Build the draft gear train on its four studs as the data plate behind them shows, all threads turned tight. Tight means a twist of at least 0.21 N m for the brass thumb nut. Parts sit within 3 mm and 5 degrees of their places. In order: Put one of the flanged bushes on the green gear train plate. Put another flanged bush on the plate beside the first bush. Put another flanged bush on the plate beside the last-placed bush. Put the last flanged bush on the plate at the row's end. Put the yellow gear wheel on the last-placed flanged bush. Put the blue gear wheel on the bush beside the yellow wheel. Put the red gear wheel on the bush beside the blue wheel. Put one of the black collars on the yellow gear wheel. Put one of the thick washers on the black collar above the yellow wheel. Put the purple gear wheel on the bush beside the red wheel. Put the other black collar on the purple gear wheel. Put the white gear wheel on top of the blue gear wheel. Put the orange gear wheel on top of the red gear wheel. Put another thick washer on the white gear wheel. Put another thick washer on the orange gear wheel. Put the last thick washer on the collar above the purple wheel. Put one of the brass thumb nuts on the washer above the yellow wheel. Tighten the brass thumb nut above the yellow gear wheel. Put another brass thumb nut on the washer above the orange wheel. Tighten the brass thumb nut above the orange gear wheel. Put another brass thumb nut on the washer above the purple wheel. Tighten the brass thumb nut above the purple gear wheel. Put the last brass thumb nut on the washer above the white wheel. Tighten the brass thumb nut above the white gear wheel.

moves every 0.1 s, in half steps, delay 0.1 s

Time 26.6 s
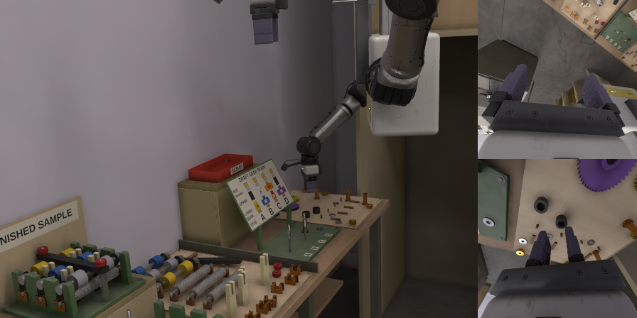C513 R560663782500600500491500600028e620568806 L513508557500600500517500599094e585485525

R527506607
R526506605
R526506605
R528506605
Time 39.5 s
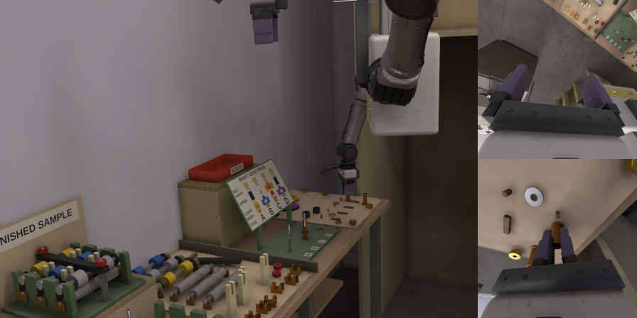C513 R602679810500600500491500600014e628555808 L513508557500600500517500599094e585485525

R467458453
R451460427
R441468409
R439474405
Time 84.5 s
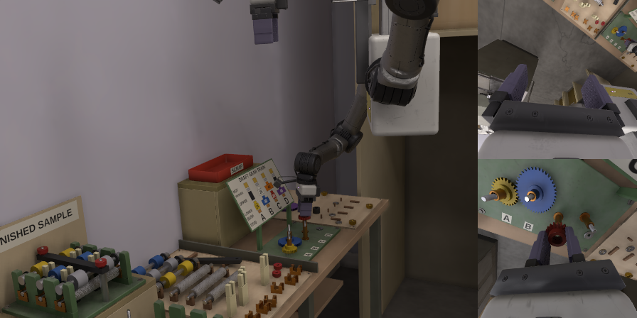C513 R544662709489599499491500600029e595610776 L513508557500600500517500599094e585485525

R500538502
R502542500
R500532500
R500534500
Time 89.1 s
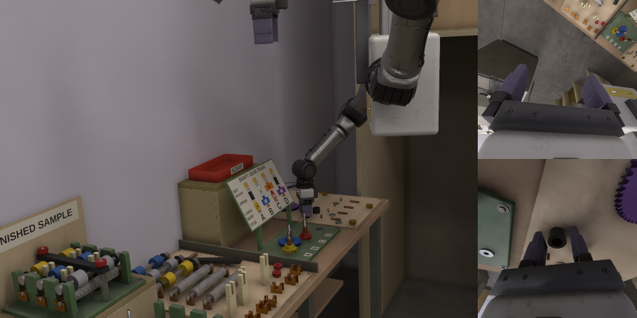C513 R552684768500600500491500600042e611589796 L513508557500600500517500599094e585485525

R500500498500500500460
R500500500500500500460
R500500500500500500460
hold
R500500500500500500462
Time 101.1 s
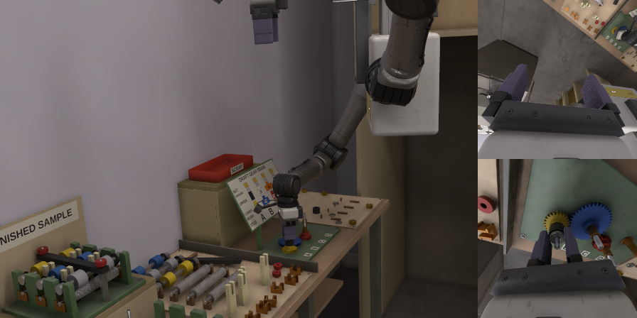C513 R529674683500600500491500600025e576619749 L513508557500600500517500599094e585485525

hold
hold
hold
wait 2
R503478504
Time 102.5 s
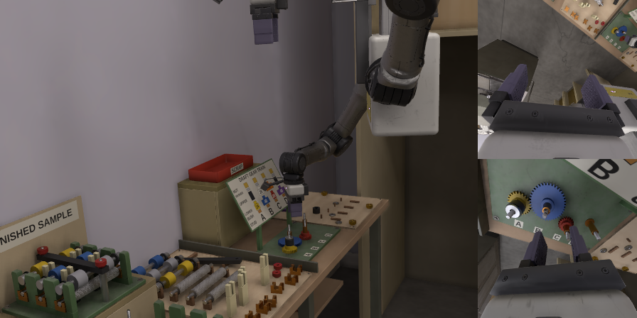C513 R538660709500600500491500600042e589608776 L513508557500600500517500599094e585485525

R539500609
R538500611
R536500612
R530502613
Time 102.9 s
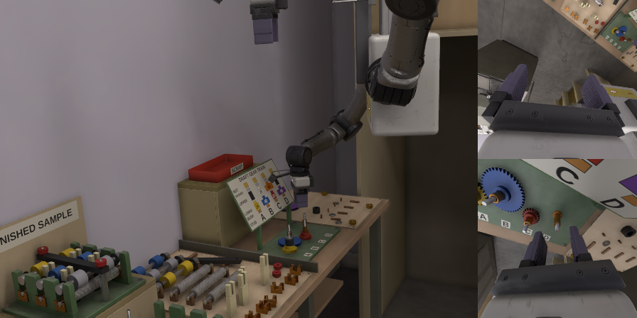C513 R545660732500600500491500600042e602595791 L513508557500600500517500598094e585485525

R524500614
R516500615
R510500616
R500500616
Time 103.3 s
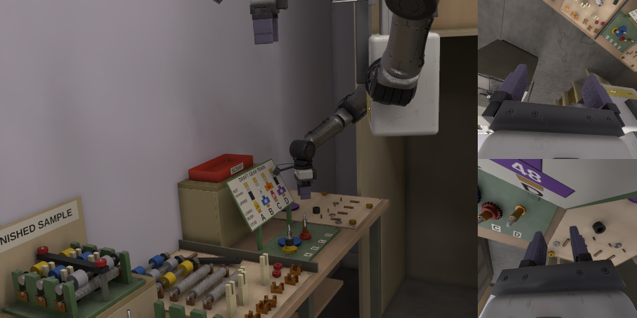C513 R550660755500600500491500600042e611580801 L513508557500600500517500599094e585485525

R490500615
R475500612
R462502608
R453512602
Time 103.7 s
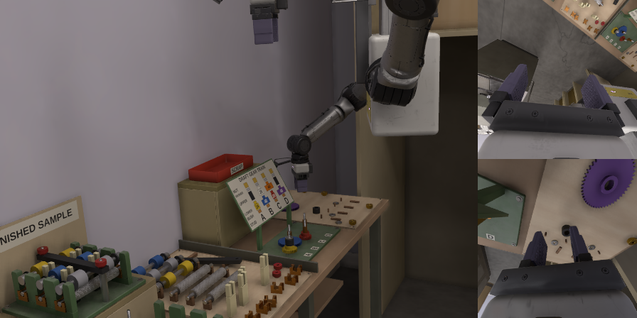C513 R547660779500600499491501600042e613573804 L513508557500600500517500599094e585485525

R451526594
R458550574
R469568554e462544478
R482568527
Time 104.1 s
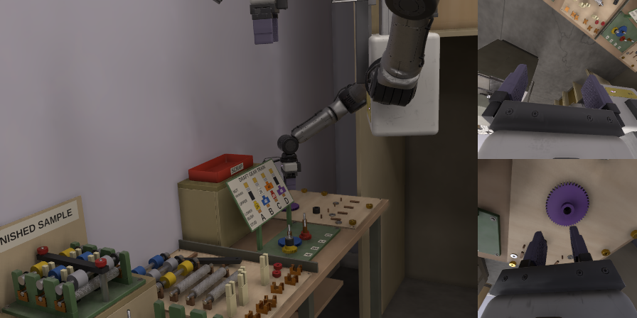C513 R538667797500600499491501600042e606580801 L513508557500600500517500599094e585485525

R492552512502500500500
R498534502
R502518500
R500506498
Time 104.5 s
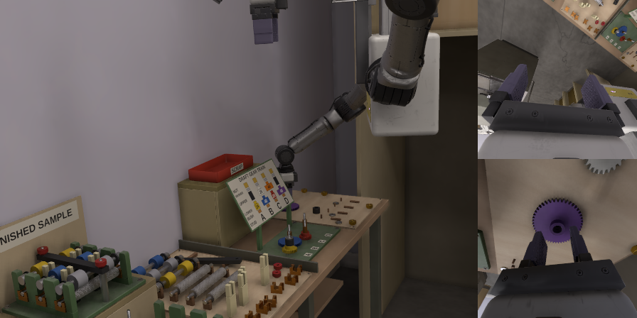C513 R536677799500600500491500600042e603584798 L513508557500600500517500599094e585485525

hold
hold
hold
R502520500
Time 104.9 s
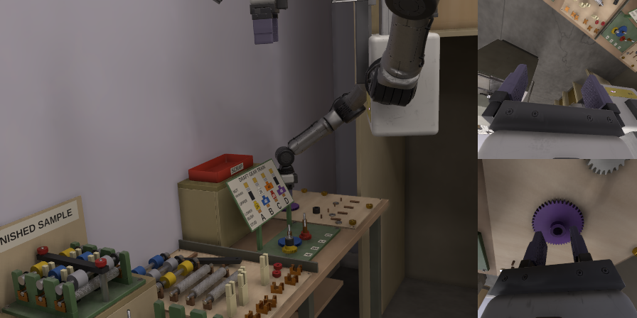C513 R536677799500600500491500600042e603585798 L513508557500600500517500599094e585485525

R502536500
R502540498
R500526500
R500514502
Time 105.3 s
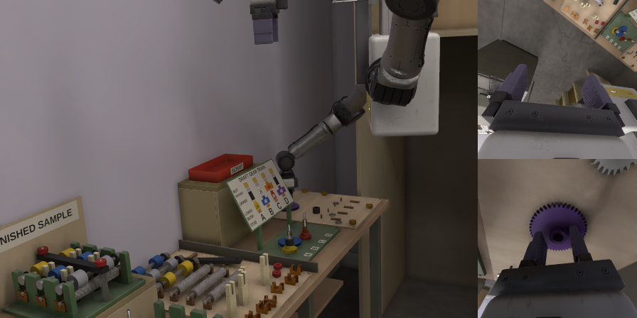C513 R536683799500600500491500600042e602589795 L513508557500600500517500599094e585485525

hold
hold
R500500500500500500460
R500500500500500500460
R500500500500500500460
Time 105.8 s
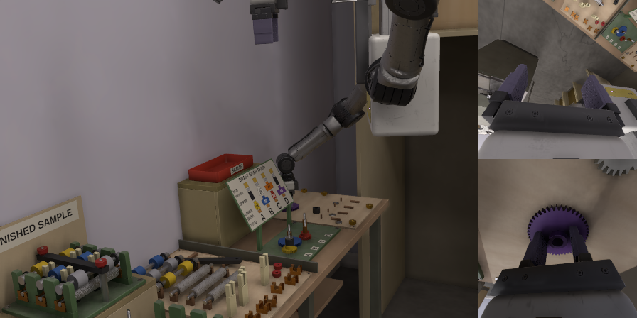C513 R536684799500600500491500600042e601589795 L513508557500600500517500599094e585485525

hold
hold
R500498500500500500466
hold
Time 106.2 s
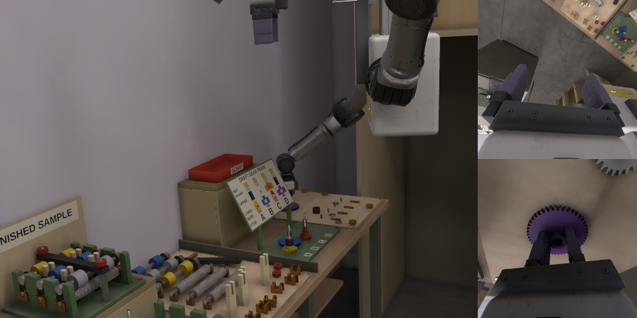C513 R536684799500600500491500600029e601589795 L513508557500600500517500599094e585485525

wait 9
R498498500
hold
hold
R505478491
R512458478
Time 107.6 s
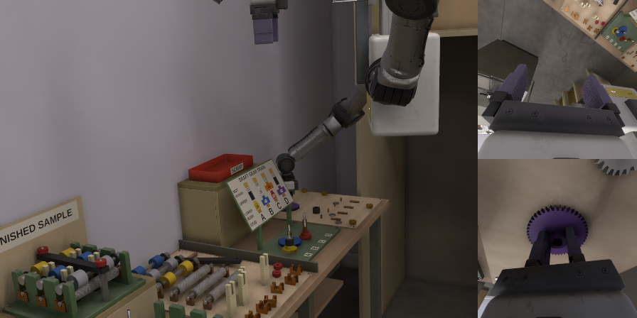C513 R536683798500600500491500600029e602589796 L513508557500600500517500599094e585485525

R531448454
R544448427
R555458409
R556464403500498500500
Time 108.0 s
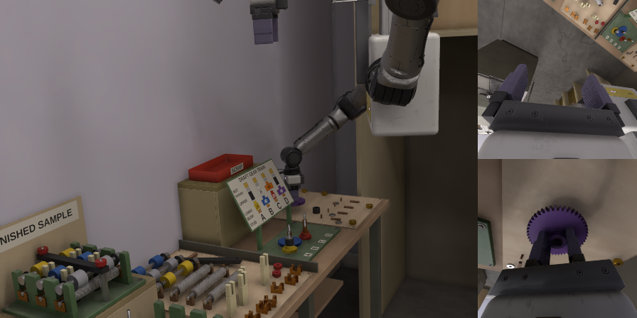C513 R545673785500600500491500600029e610581801 L513508557500600500517500599094e585485525

R554470403
R552470400
R547472396
R538472394498498500500
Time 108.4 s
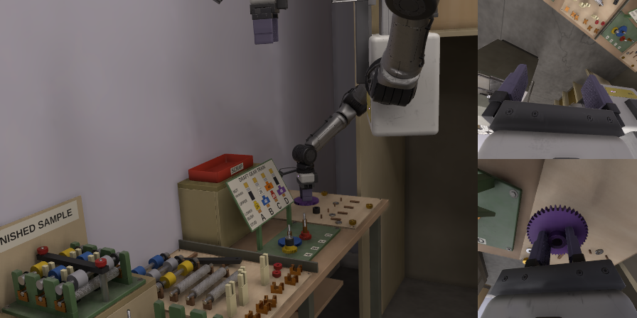C513 R556668765500600501490499600029e615579801 L513508557500600500517500599094e585485525

R522472391
R505472391
R479472392e460558466
R458476400500498500500
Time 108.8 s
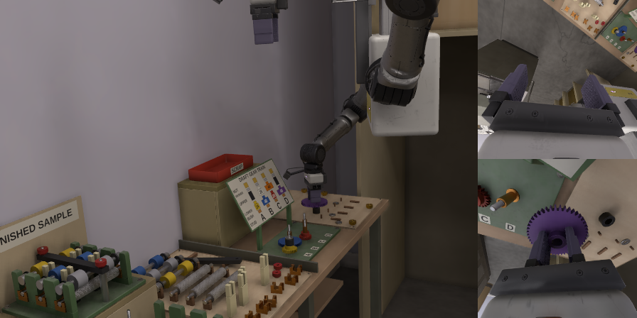C513 R558663743500600500490500599029e611588797 L513508557500600500517500598094e585485525

R442482411
R444492422
R461506448
R479516473
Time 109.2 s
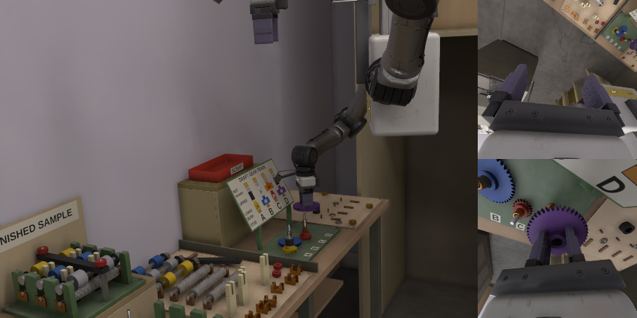C513 R547662727500600500489500599029e600600787 L513508557500600500517500599094e585485525

R493512493
hold
hold
R498514500
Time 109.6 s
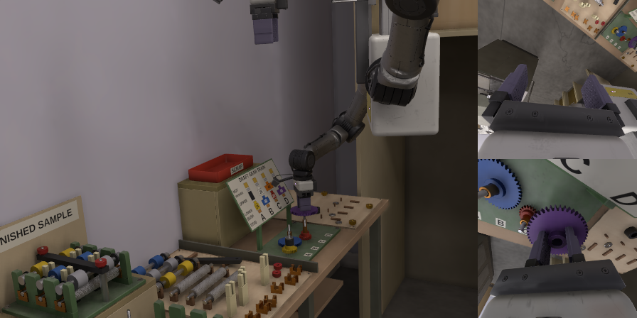C513 R546663726500600500489500599029e599602785 L513508557500600500517500599094e585485525

R498530500
R500536500
R500530502
R500524502
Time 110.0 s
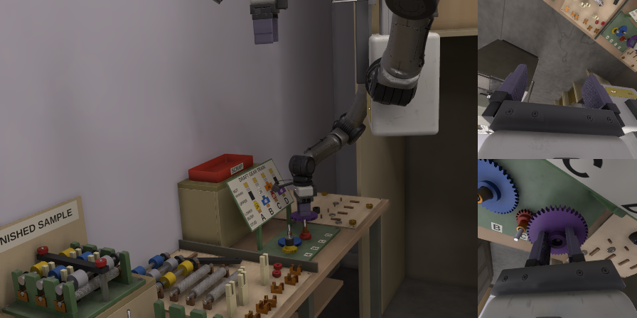C513 R546670726500600500489500599029e600604784 L513508557500600500517500599094e585485525

R500522502
R500528500
R500538500
R500536500
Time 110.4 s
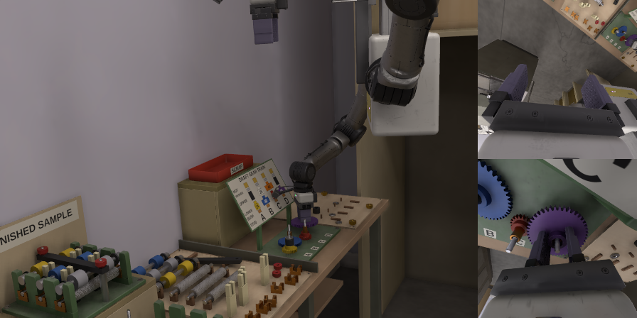C513 R546677726500600500489500599029e600606781 L513508557500600500517500599094e585485525

R500526500
R498518500
R498516500500500500513
R500510500
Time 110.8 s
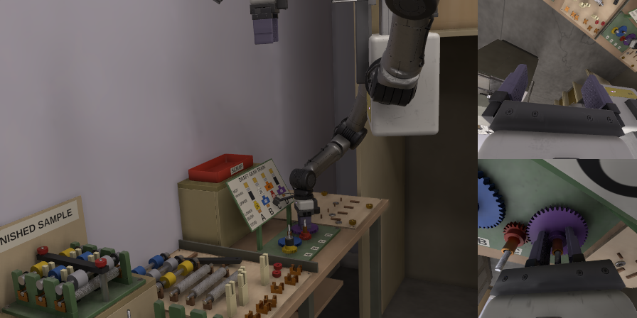C513 R546682726500600500489500599029e600608780 L513508557500600500517500599094e585485525

hold
hold
hold
hold
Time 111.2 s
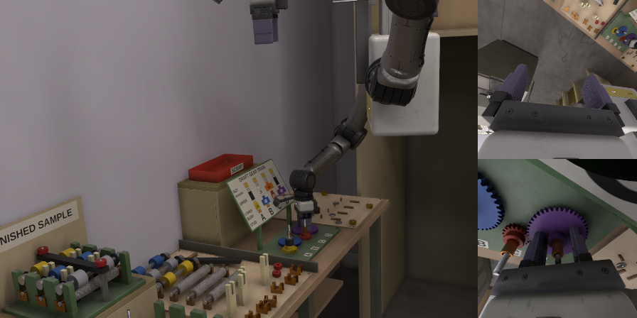C513 R546683726500600500489500599042e601608779 L513508557500600500517500599094e585485525

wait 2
R500480502
R500454502
R501428508
R503418518
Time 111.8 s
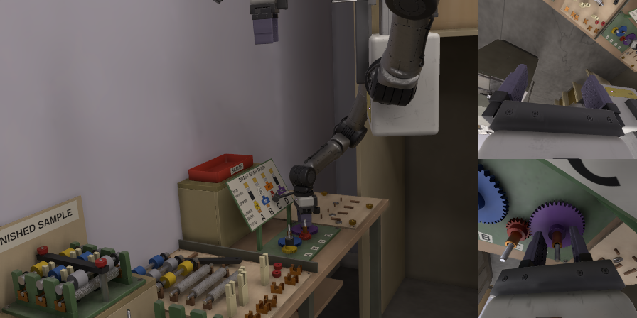C513 R546675726500600500489500599042e601605782 L513508557500600500517500599094e585485525

R514428544e513446551
R523452571
R532480592
R536502599500502498500
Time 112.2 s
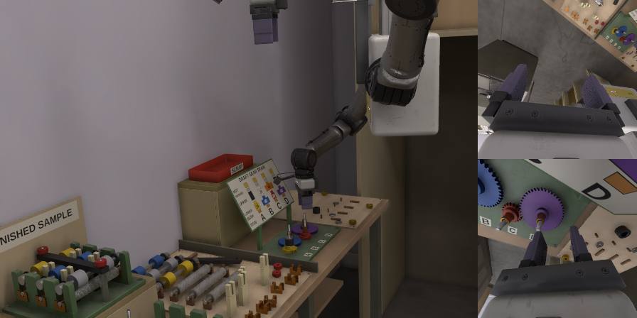C513 R550664739499600500489500599042e606593793 L513508557500600500517500598094e585485525

R536518601
R534522602
R534524602
R534526600
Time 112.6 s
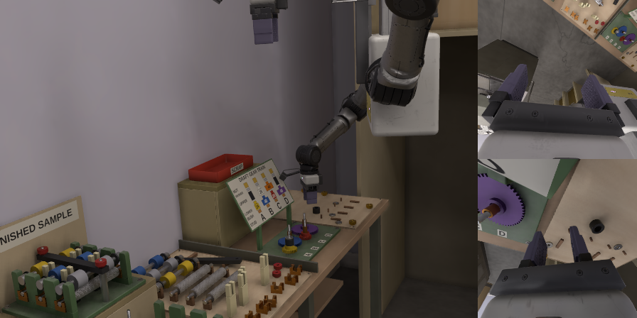C513 R557668760500600500490500599042e615581801 L513508557500600500517500599094e585485525

R531530594
R529532584
R523530561
R514526536
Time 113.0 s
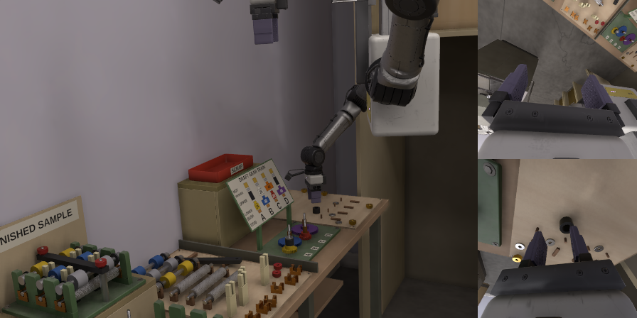C513 R563674777500600500490500599042e619574803 L513508557500600500517500599094e585485525

R504518513
R500512502
hold
hold
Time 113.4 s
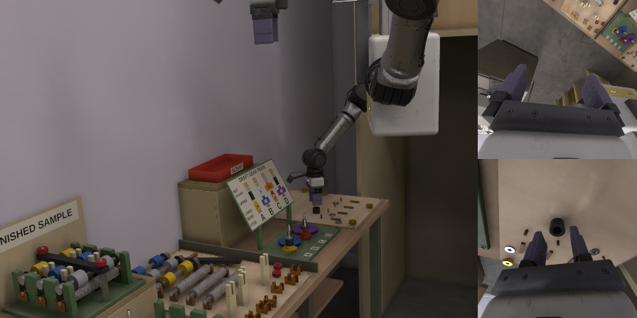C513 R564677779500600500490500599042e619576803 L513508557500600500517500599094e585485525

hold
R500518500
R500536498
R501540496
R500528498
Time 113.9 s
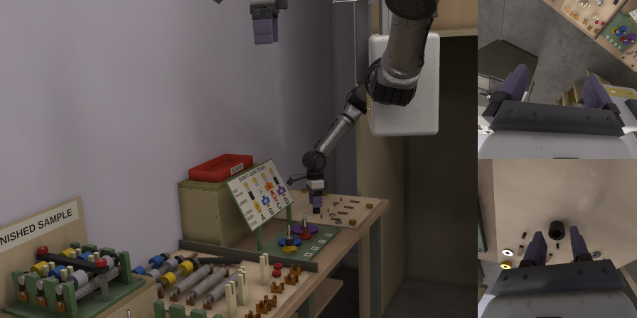C513 R564681778500600500490500599042e618580801 L513508557500600500517500599094e585485525

R500514502
hold
hold
R500500500500500500460
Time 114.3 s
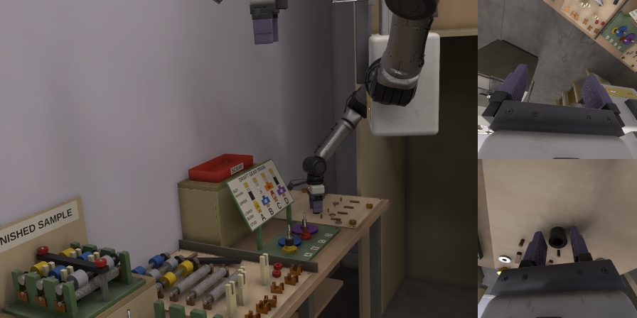C513 R564684778500600500490500599042e618581801 L513508557500600500517500599094e585485525

R500500500500500500460
R500500500500500500460
hold
R500500500500500500465
hold
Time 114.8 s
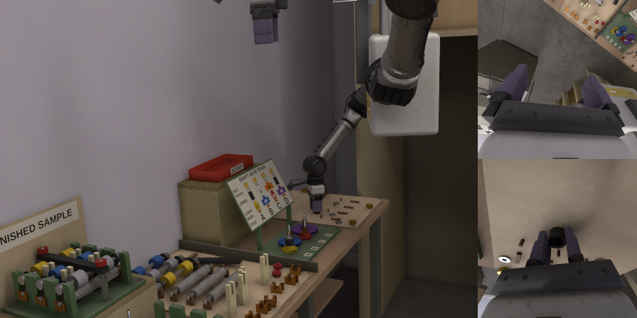C513 R564684778500600500490500599027e618581801 L513508557500600500517500599094e585485525

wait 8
R500502500
hold
hold
R496482490
R492462477
R481448450
R473448426
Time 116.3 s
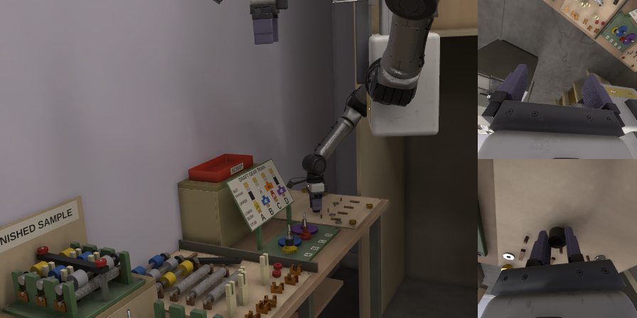C513 R563679775500600500490500599027e618579801 L513508557500600500517500598094e585485525

R467452404500502500500
R466456398
R466462398e466540480
R464464401
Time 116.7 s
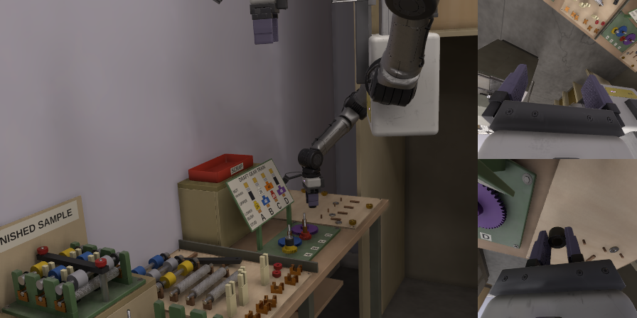C513 R556670756500600500491500600027e613585798 L513508557500600500517500599094e585485525

R464466399
R466470398
R469476406
R472484420
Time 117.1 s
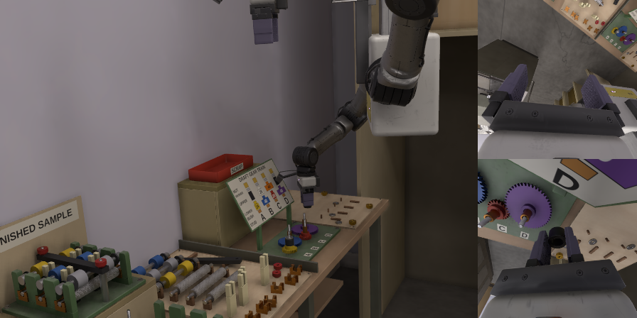C513 R549663736500600500491500600027e604597790 L513508557500600500517500599094e585485525

R481498447
R491512471
R498512490
hold
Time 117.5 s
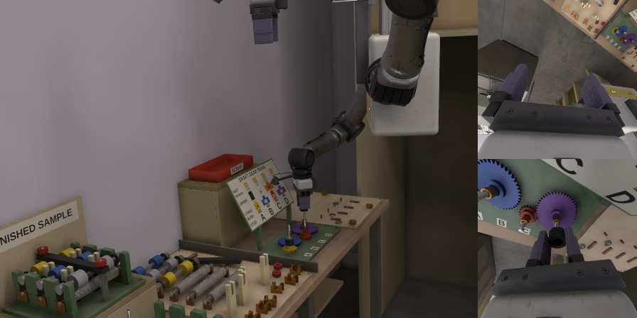C513 R546663726500600500491500600027e600602785 L513508557500600500517500599094e585485525

hold
R498516502
R500534502
R500540500
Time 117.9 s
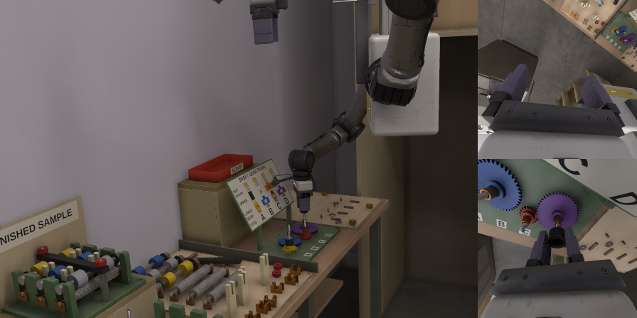C513 R546666726500600500491500600027e600603784 L513508557500600500517500599094e585485525

R500532500
R500530502
R500530502500502500500
R500530500
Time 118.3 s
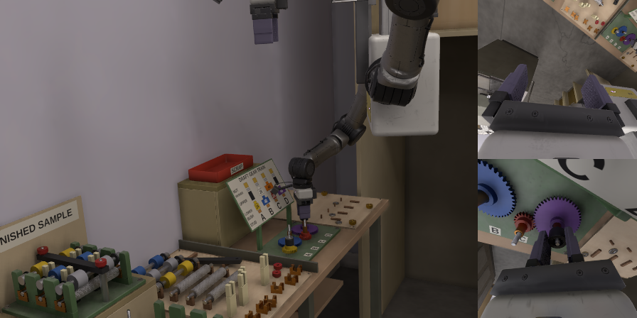C513 R546673726500600500491500600027e600605782 L513508557500600500517500599094e585485525

R500526500500500500515
R500514500
hold
R500502500
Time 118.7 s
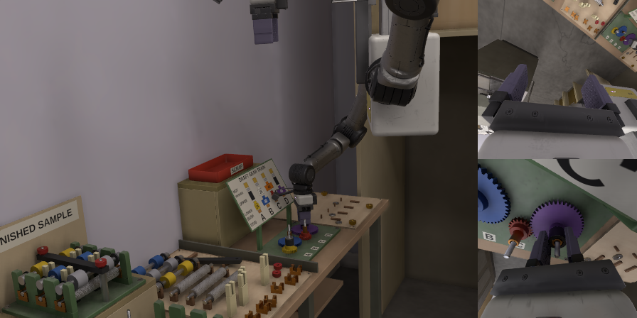C513 R546677726500600500491500600031e601606781 L513508557500600500517500599094e585485525

hold
hold
hold
hold
R500476500
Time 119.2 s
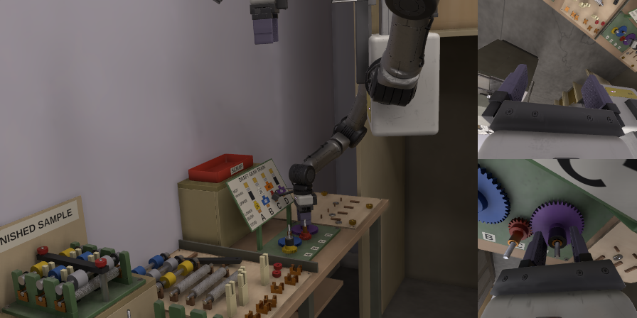C513 R546677726500600500491500600042e601606781 L513508557500600500517500599094e585485525

R501452504
R501426520e500462536
R505418540
R512430569
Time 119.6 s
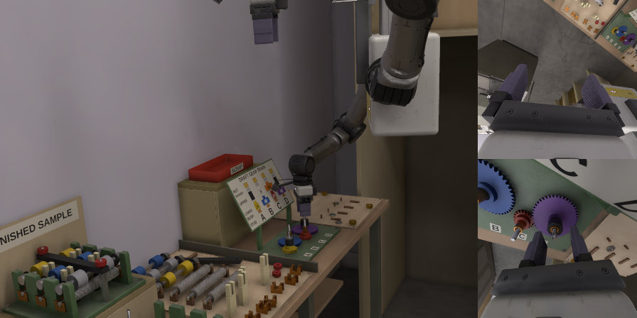C513 R546664730500600500491500600042e601600788 L513508557500600500517500599094e585485525

R518456590
R520482604
R519500610
R513512611
